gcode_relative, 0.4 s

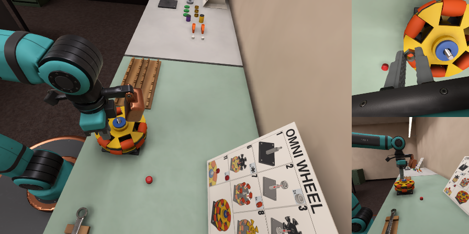R 411 4 148, 0 0 -100, -22 98 0, 16. Camera 590 -260 581, 3 60 -80, 100 2 5

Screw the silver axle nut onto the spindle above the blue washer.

G91 G1 X1.7 Y6.6 Z1.2 A0.0 B0.0 C16.4 S0.0
